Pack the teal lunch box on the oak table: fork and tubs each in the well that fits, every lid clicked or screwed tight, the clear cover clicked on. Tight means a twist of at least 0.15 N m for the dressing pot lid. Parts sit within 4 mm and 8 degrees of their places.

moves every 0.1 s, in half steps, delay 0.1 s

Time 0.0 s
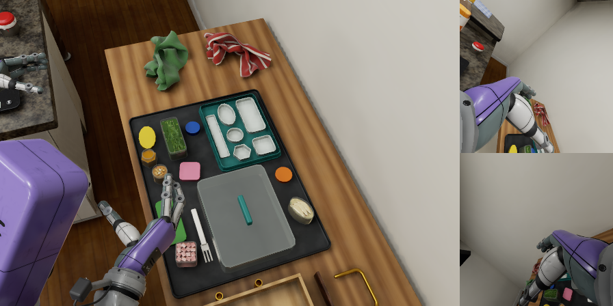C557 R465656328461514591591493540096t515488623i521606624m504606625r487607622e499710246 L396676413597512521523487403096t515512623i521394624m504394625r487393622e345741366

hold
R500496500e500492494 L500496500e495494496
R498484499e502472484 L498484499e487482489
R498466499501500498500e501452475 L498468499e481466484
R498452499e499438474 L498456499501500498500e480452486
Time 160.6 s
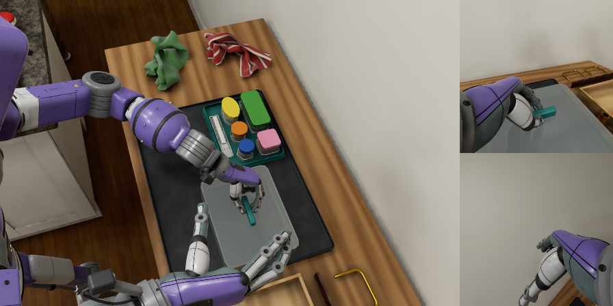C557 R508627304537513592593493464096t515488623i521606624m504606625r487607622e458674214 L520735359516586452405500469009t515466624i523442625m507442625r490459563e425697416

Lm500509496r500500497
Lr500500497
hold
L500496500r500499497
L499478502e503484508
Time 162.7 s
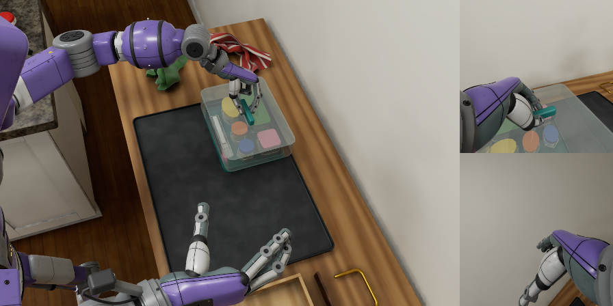C557 R508627304537513592593493464096t515488623i521606624m504606625r487607622e458674214 L518713423516586452405500468009t515466624i523442625m507442625r490458556e413680433

L498528538
L500518517
hold
hold
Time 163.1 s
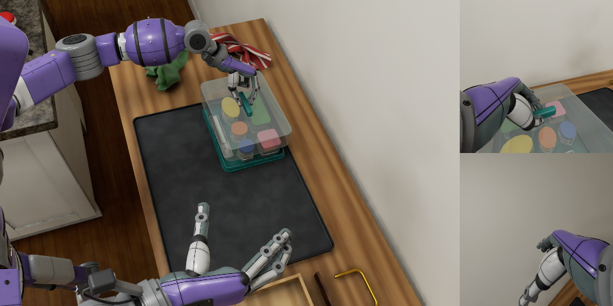C557 R508628304537513592593493464096t515488623i521606624m504606625r487607622e458674214 L518719432516587452405499468009t515466624i523442625m507442625r490458556e414681432

hold
L500502500501504496500
L501508498502508494500t500483494m499508497r500499499
L501528498
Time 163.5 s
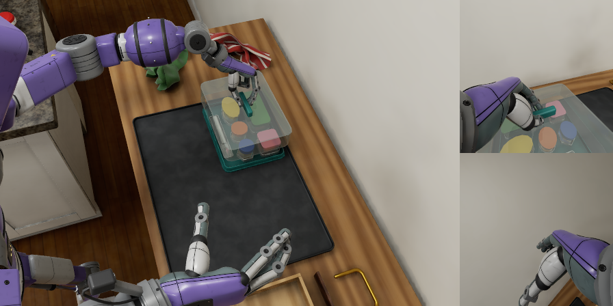C557 R508627304537513592593493464096t515488623i521606624m504606625r487607622e458674214 L518719432516587453405501469009t515466624i523442625m507442625r490458556e414681432

L501542498
L498546499
L499536502
L500526500
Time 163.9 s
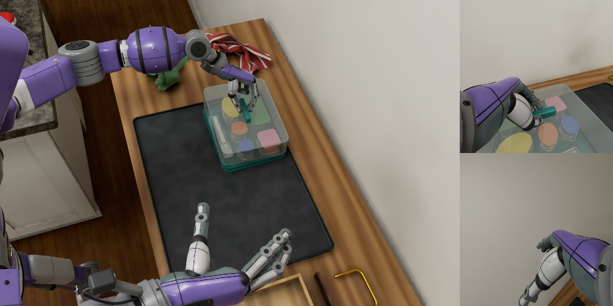C557 R508628304537513592593493464096t515488623i521606624m504606625r487607622e458674214 L518727432516587453404502471009t514466624i523442625m506442626r490457555e415686430

L500518500
L500514500
L500512500
L498516499
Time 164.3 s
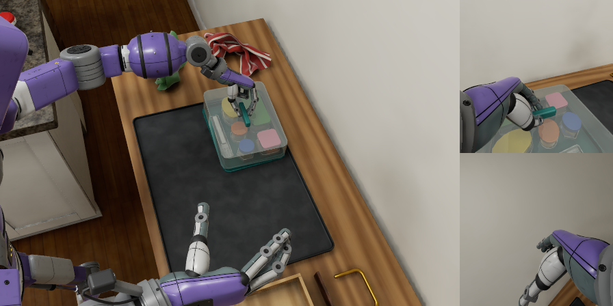C557 R508627304537513592593493464096t515488623i521606624m504606625r487607622e458674214 L518731432517587453404503471009t514466624i523442625m506442626r490457555e415687429

L498520499
L498520499
L498520499
hold
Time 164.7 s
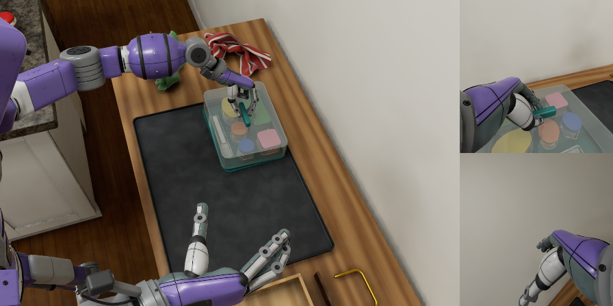C557 R508627304537513592593493464096t515488623i521606624m504606625r487607622e457674214 L518731432517586453404504471009t515466624i523442625m506442625r490457555e415687429

hold
L500500500
L500480500500500500500
L500460500
L500444500e495472513
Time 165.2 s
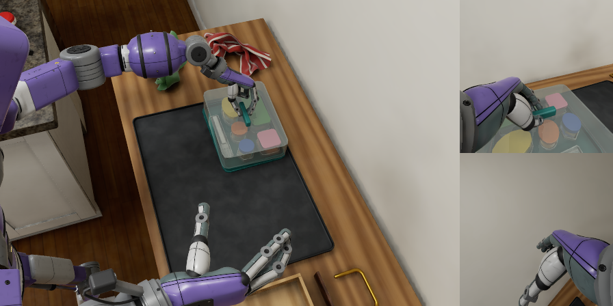C557 R509628304537513592593493464096t515488623i521606624m504606625r487607622e458674214 L518729432517587453404503471009t514466624i523442625m506442626r490457555e415687429

L500440500e497468512
L500442500
L500464500
L500482500t502484494i500507498m500509495
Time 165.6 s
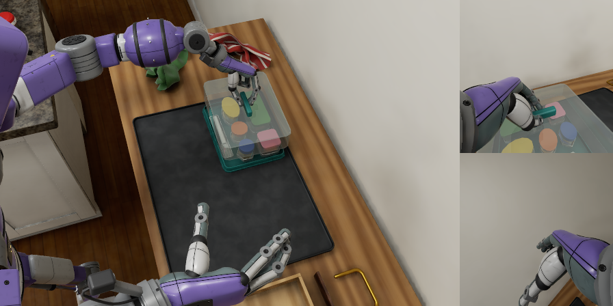C557 R508627304537513592593493464096t515488623i521606624m504606625r487607622e458674214 L518717432517586453404504471009t514466624i523442625m506442626r490457555e414682432

hold
hold
L498502499503494503500
L496502499505490504500
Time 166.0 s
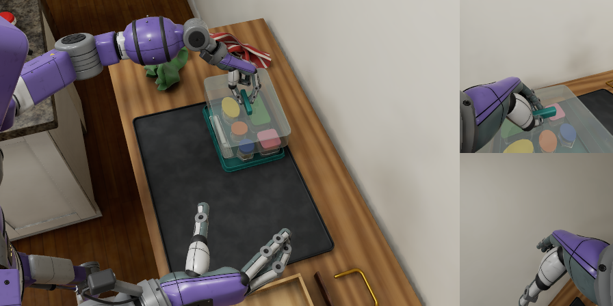C557 R508627304537513592593493464096t515488623i521606624m504606625r487607622e458674214 L518716432517587453404503471009t515466624i524442625m507442625r490457555e414681432

L497504497504492501500
L498510499
L500534500
L500552500
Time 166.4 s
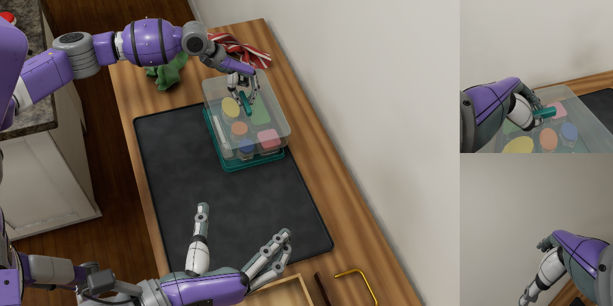C557 R508627304537513592593493464096t515488623i521606624m504606625r487607622e458674214 L518720432518588456406503466009t515466624i524442625m507442625r490457555e412682432

L501556498
L500546500
L500530500
L498520499502500501500
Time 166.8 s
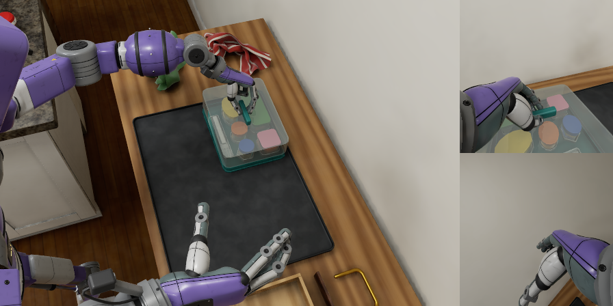C557 R508627304537513592593493464096t515488623i521606624m504606625r487607622e458674214 L518729432518588456406503467009t515466624i524442625m507442625r490457555e413685431

L500512500
L500514500t503484495
L500514500
L498512499
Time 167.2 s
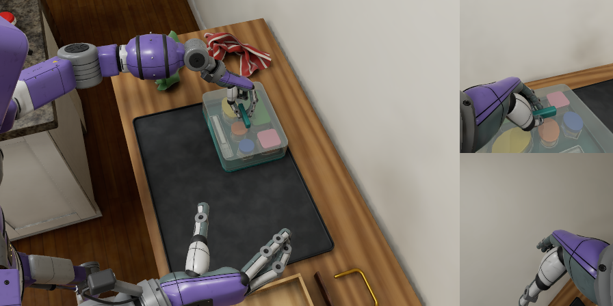C557 R508627304537513592593493464096t515488623i521606624m504606625r487607622e458674214 L518733431518588456406503467009t515466624i524442625m507442625r490457555e413687430

hold
L500500500
hold
hold
L500512500t503478492i498509497m499512495
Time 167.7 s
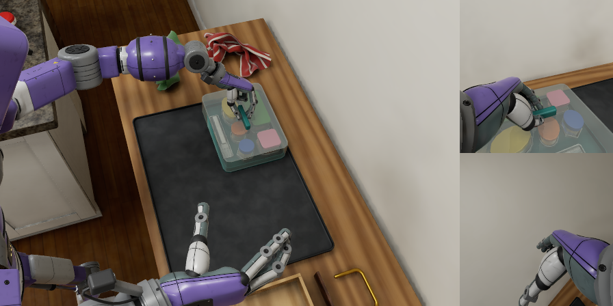C557 R508627304537513592593493464096t515488623i521606624m504606625r487607622e458674214 L518733431518588456406503467009t515466624i524442625m507442625r490457555e413688430

L500524500t503477491i498510496
L498530499m498513494
L498538499m498512494
L499538497
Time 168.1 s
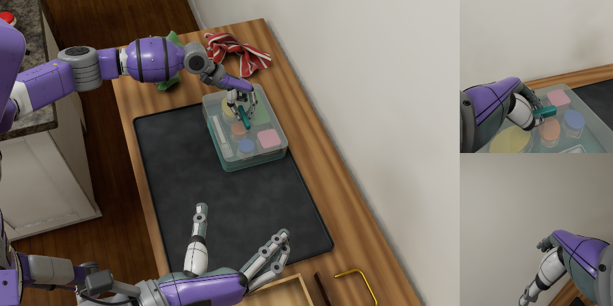C557 R508627303537513592593493464096t515488623i521606624m504606625r487607622e457674214 L518734432520588456406504466008t516466624i525442625m506442625r490457555e413688429

L496536499
L497524497
L497512497t501482494i498507498m500508497
L499504497t500494498i499503499m500503499
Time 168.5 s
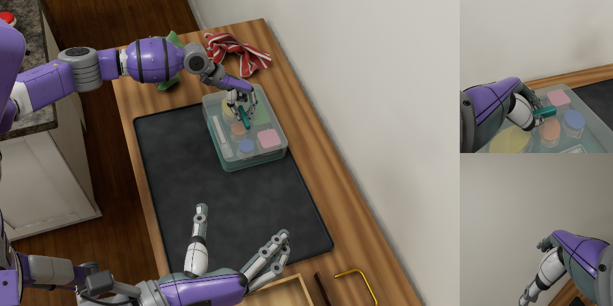C557 R508628304537513592593493464096t515488623i521606624m504606625r487607622e457674214 L518735432519588456406504467008t516466624i524442625m506442625r490457555e413689429

L499498497t500501500i500500499m500500499e498490506
L499498497t500502500i500499499m499499499
Lt501502500i500499500m500499499
Lt501502500i500498500m500499500
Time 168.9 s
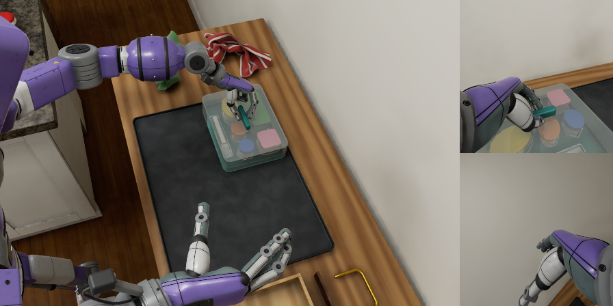C557 R508627304537513592593493464096t515488623i521606624m504606625r487607622e458674214 L518734431518588456406503467012t515468624i524440624m506440625r490457555e413687430

Lt500505500i500494500m500494500r500501502
Li500493500m500492500r500501505
Lt499504500m500494500r500501506
Lr500501505
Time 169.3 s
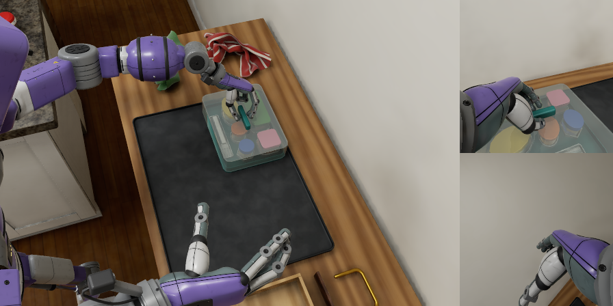C557 R508627304537513592593493464096t515488623i521606624m504606625r487607622e458674214 L518734431518588456406503467023t516472624i524434625m506434625r490458559e413687430

Li499499501r500501505
Lm500500501r500502504
Lr500501503
Lr500501502
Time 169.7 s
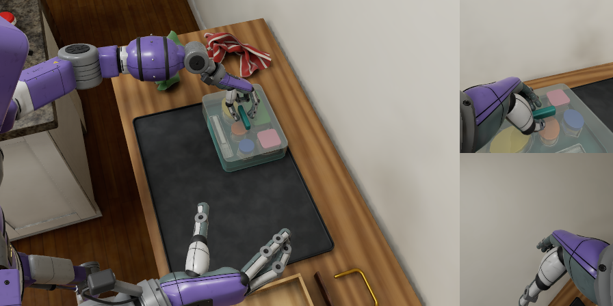C557 R508627304537513592593493464096t515488623i521606624m504606625r487607622e458674214 L518734431518588456406503467026t515474624i523432626m506432626r490460566e413687430

hold
L500496500
L497480501
L495458502t500503501i500497500m500497500
L481440505t500509501i500492500m500492500
L462428509i500491500m500491500
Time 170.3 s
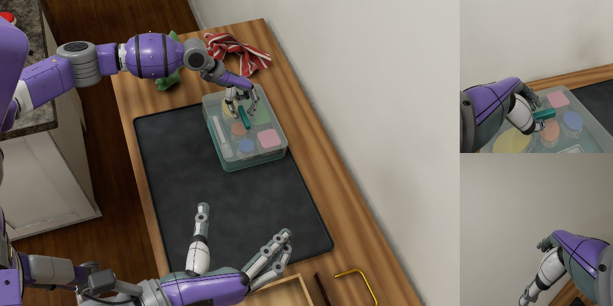C557 R508627304537513592593493464096t515488623i521606624m504606625r487607622e458674214 L517730432518588456406503467027t515474624i523432626m506432626r490460566e412686431

L438432515t500507500
L422440519
L410454521
L405462523
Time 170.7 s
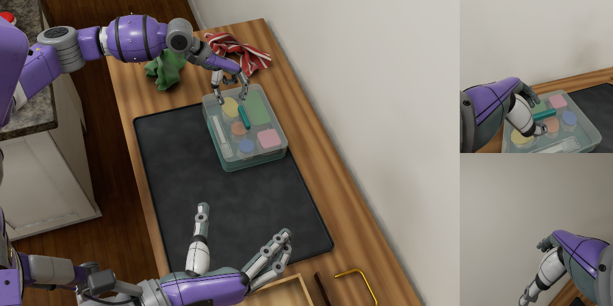C557 R508627304537513592593493464096t515488623i521606624m504606625r487607622e458674214 L504715435518588457406503466045t515483625i523423626m506423626r490460566e395678440

L402472524
L403480522
L408490522
L415498520
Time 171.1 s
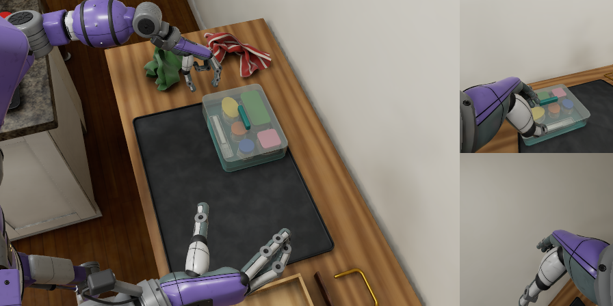C557 R508627304537513592593493464096t515488623i521606624m504606625r487607622e458674214 L484710440518588457406503466045t515483625i523423626m506423626r490460566e375671443

L436508516
L457516511
L481514505
L495506502
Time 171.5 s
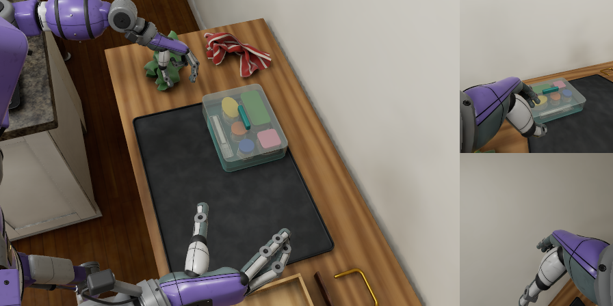C557 R508627304537513592593493464096t515488623i521606624m504606625r487607622e458674214 L472711443518588457406503467045t515483625i523423626m506423626r490460566e366667443

hold
hold
hold
hold
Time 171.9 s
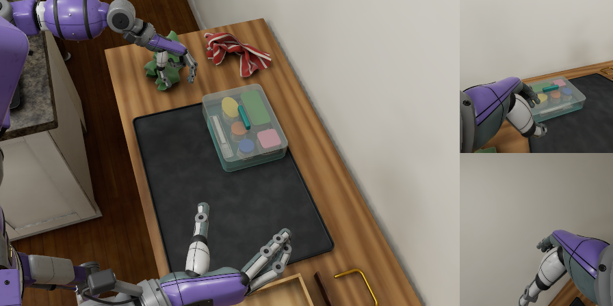C557 R508627304537513592593493464096t515488623i521606624m504606625r487607622e458674214 L471712443518588456406503467045t515483625i523423626m506423626r490460566e367667443

hold
hold
hold
hold
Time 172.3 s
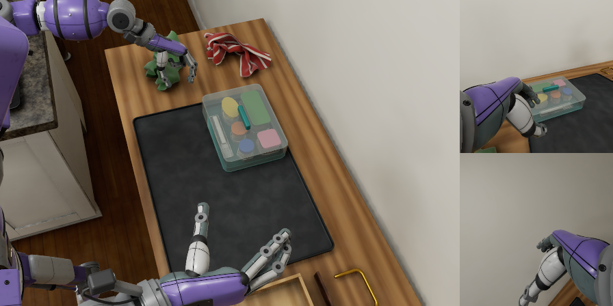C557 R508627304537513592593493464096t515488623i521606624m504606625r487607622e458674214 L471712443518588456406503467045t515483625i523423626m506423626r490460566e367667443

hold
hold
hold
hold
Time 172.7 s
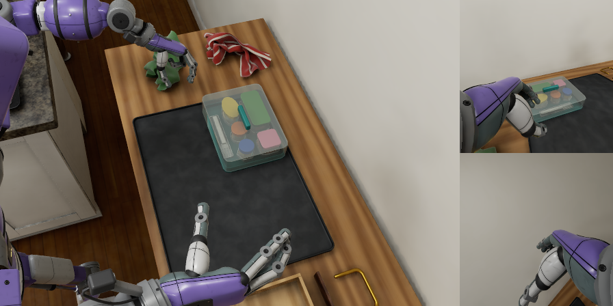C557 R508627304537513592593493464096t515488623i521606624m504606625r487607622e458674214 L471712443518588456406503467045t515483625i523423626m506423626r490460566e367667443

done
